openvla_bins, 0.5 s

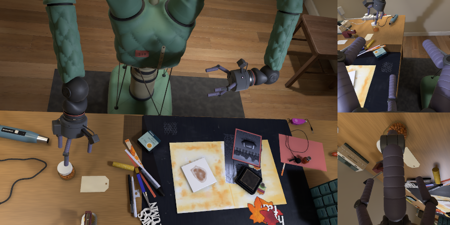R -328 144 906, -20 88 44, 0 -45 89, 102. L 152 -102 1010, -98 18 -12, -20 -98 10, 102. Camera 1018, 17 -48 -86

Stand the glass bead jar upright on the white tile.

120 131 131 128 127 129 255 128 128 128 128 128 128 255
